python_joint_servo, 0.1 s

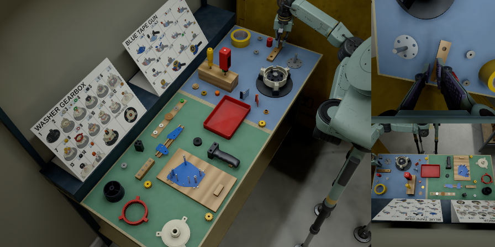R joints 85 106 -79 75 -76 105 -110, 630 -408 88, -1 2 -100, 97 23 0, 14. Torso joints 571. Base. Camera 131 943 1343, 40 -44 -80, -82 -56 -10
arm.servo_j([1.479, 1.847, -1.372, 1.310, -1.329, 1.839, -1.912])
arm.gripper.move(0.014)
torso.move(0.571)
base.move(0.000, 0.000, 0.000)

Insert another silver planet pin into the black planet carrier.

arm.servo_j([1.397, 1.841, -1.426, 1.105, -1.389, 1.820, -1.949])
